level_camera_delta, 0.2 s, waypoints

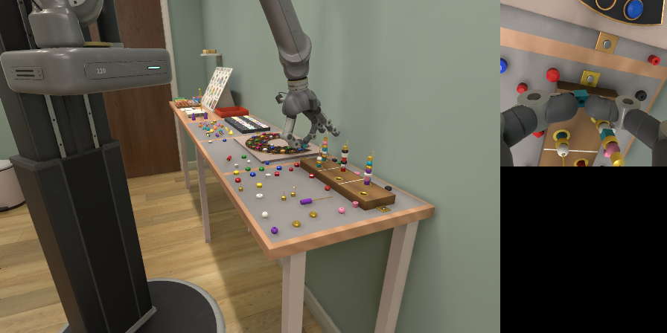R 164 266 869, 15 98 9, 83 -18 53, 5, tips 0 -17 158, 30 112 167, 0 11 160, -30 114 166. Base. Camera 1138, -1 36 93, 100 3 0

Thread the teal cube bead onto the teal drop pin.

R520440440499518503495t500502499i500499501m500497498r500503497 B500500501
